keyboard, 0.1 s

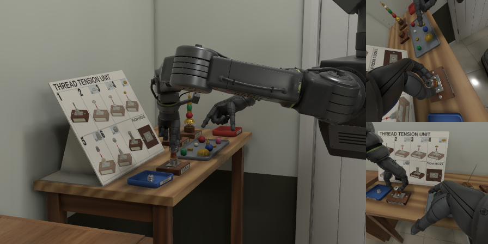R 105 299 1573, -32 78 -54, -86 0 51, 61, tips 13 -11 103, 13 89 104, 5 37 63, -9 33 56, -18 33 50. L -28 342 1473, -2 96 -27, -5 -27 -96, 25, tips 13 -20 104, 20 -58 105, 5 -58 105, -8 -35 53, -18 -34 48. Base. Camera 409, 0 18 98, 100 0 0

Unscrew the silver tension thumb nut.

R> x1 L> e13 ring 0 0 1
